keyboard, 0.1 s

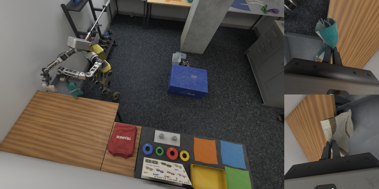R -1249 1431 922, -14 80 -58, 11 59 80, 7. L -858 1250 823, -4 97 -24, -16 -24 -96, 8. Base. Camera 2361, 2 87 49, 100 -2 0

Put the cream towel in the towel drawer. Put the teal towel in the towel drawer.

R> d1 f2 w6 x3 L> x3
